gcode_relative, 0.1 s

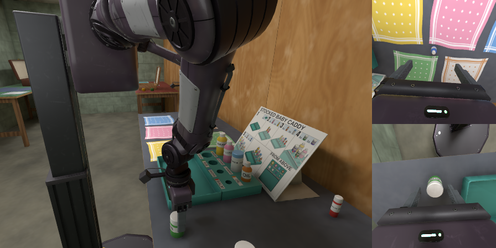R 174 -304 66, 0 0 -100, 18 98 0, 69. L 533 399 202, 0 0 -100, 19 98 0, 110. Base. Camera 2 -699 493, 42 85 -32, 90 -44 1

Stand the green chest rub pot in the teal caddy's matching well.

T1 G91 G1 X-0.2 Y-0.3 Z-3.6
